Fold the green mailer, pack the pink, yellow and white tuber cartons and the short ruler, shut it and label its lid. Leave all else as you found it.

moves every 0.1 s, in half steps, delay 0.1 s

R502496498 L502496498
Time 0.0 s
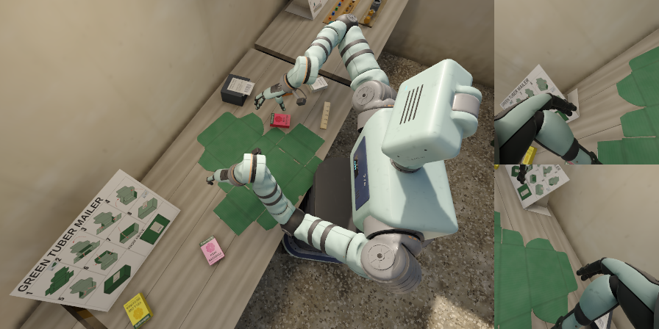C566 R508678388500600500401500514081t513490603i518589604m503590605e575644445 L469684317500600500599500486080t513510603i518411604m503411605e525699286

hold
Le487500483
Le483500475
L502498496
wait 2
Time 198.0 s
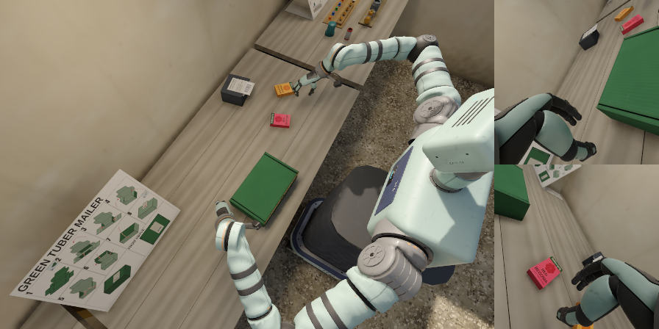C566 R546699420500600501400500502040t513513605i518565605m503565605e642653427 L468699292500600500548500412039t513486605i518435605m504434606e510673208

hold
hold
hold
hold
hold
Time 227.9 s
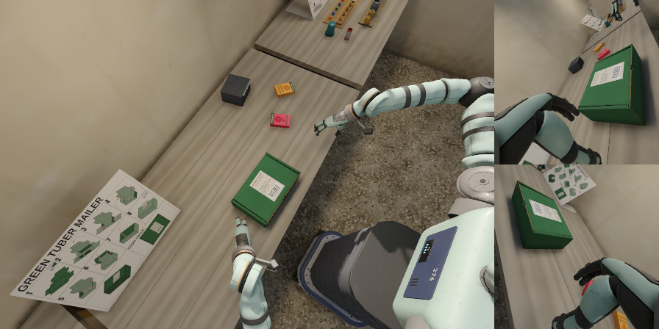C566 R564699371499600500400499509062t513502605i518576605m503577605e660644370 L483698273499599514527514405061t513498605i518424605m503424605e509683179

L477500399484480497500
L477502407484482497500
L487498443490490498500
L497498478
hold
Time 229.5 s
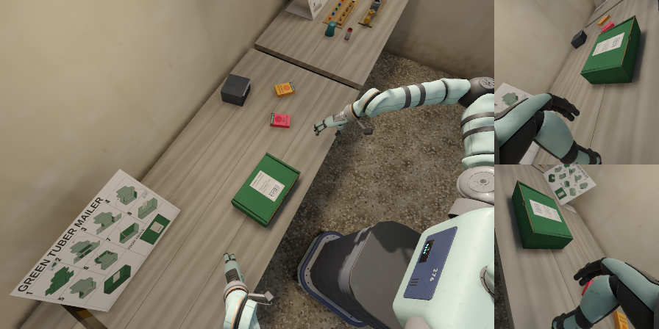C566 R564699371500600500400500509062t513502605i518576605m503577605e660644370 L477699249500600500541500409061t513498605i518424605m503424605e512674162

hold
hold
hold
hold
hold
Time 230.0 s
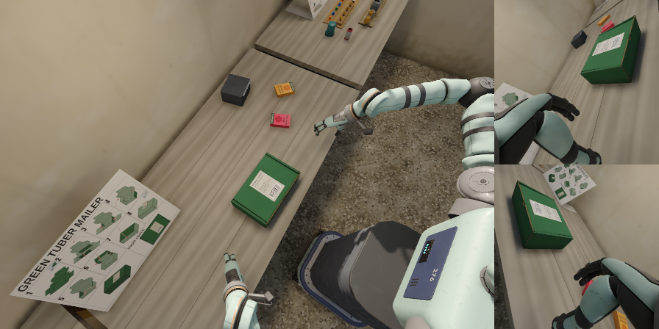C566 R564699371500600500400500509062t513502605i518576605m503577605e660644370 L477699249500600500541500409061t513498605i518424605m503424605e512674162

done
